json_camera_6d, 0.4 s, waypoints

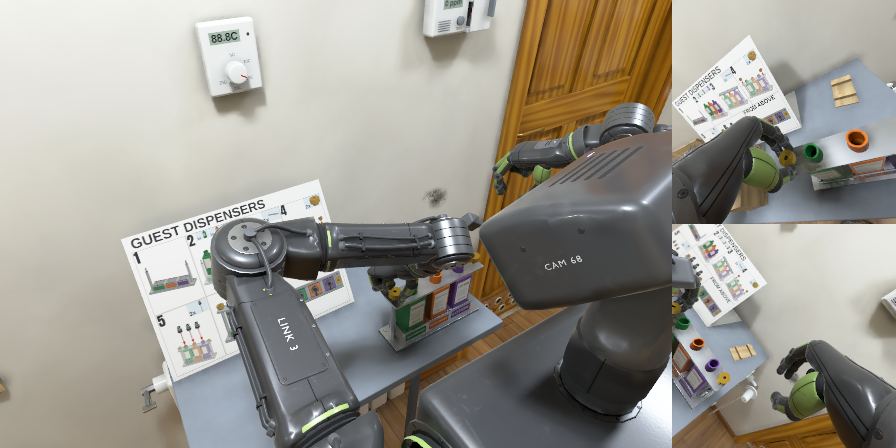R 353 -62 825, -6 66 75, -77 -51 39, 27, tips 16 27 123, 23 68 124, 6 69 124, -10 40 65, -21 39 59. L 116 133 807, 5 79 61, 70 41 -59, 17, tips 16 -32 124, 24 -64 126, 6 -63 125, -10 -43 56, -22 -41 51. Base. Camera 1625, -4 -82 -58
{"right": {"position": [0.353, -0.062, 0.825], "rotation": [-0.638, 0.552, -0.537, -0.768, -0.506, 0.392], "gripper": 0.027, "thumb": [0.016, 0.027, 0.123], "index": [0.023, 0.068, 0.124], "middle": [0.006, 0.069, 0.124], "ring": [-0.010, 0.040, 0.065], "little": [-0.021, 0.039, 0.059]}, "left": {"position": [0.116, 0.133, 0.807], "rotation": [0.712, -0.460, 0.530, 0.700, 0.408, -0.587], "gripper": 0.017, "thumb": [0.016, -0.032, 0.124], "index": [0.024, -0.064, 0.126], "middle": [0.006, -0.063, 0.125], "ring": [-0.010, -0.043, 0.056], "little": [-0.022, -0.041, 0.051]}, "base": [0.000, 0.000, 0.000]}

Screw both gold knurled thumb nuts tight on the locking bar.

{"right": {"position": [0.291, 0.033, 0.867], "rotation": [-0.234, 0.561, -0.794, -0.972, -0.114, 0.206], "gripper": 0.034, "thumb": [0.015, 0.023, 0.125], "index": [0.023, 0.072, 0.125], "middle": [0.006, 0.071, 0.126], "ring": [-0.010, 0.040, 0.066], "little": [-0.021, 0.039, 0.060]}, "left": {"position": [0.116, 0.134, 0.808], "rotation": [0.713, -0.460, 0.529, 0.699, 0.407, -0.588], "gripper": 0.002, "thumb": [0.018, -0.049, 0.118], "index": [0.022, -0.053, 0.122], "middle": [0.006, -0.055, 0.122], "ring": [-0.010, -0.043, 0.056], "little": [-0.021, -0.041, 0.052]}, "base": [0.000, 0.000, 0.000]}
